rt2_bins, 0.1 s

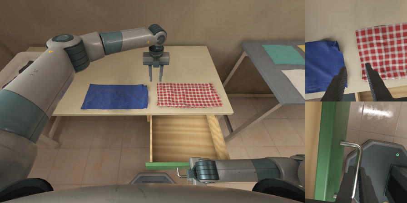R 205 -197 700, 2 0 -100, -100 -2 -2, 12. L 679 -18 941, 0 0 -100, 0 -100 0, 43. Base. Head 0 55. Camera 130 -1 1501, 57 0 -82, 0 -100 0

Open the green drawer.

0 126 128 128 128 128 128 255 128 128 128 128 128 128 170 128 128 128 128 128
